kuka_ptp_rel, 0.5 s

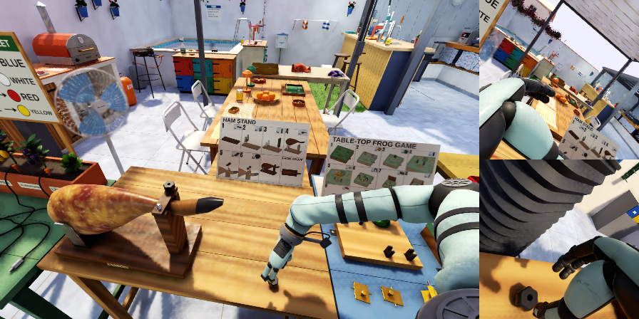R joints 48 73 -77 110 128 -57 -69, 313 -236 78, 0 0 -100, -35 94 0, 42, tips 13 12 104, 18 67 105, 4 67 106. L joints 71 81 -74 73 -149 -58 0, 570 305 458, -6 -100 -6, -100 7 -6, 81, tips 12 18 99, 18 -97 100, 4 -98 101. Torso joints 331. Base. Head -21 34. Camera 100 -32 677, 75 -30 -59, -36 -93 2

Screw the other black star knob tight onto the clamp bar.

R: PTP_REL {A1 -0.42, A2 -0.26, A3 0.09, A4 -0.57, A5 0.37, A6 -0.18, A7 -0.74}
R: GRIP(42.3)
